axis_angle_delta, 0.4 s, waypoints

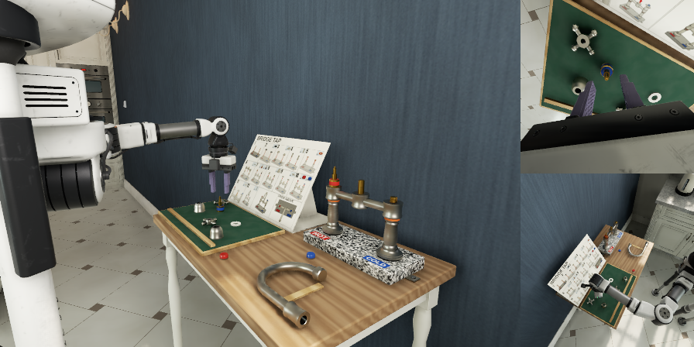R 797 144 92, 0 0 -100, 26 -97 0, 42. Base. Camera -14 -577 372, 81 55 -20, 56 -83 -1

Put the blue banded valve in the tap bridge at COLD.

position: -0.1 0.1 -6.6; rotation: 0.38 0.46 0.80 0.2
base: 0.0 0.0 0.0
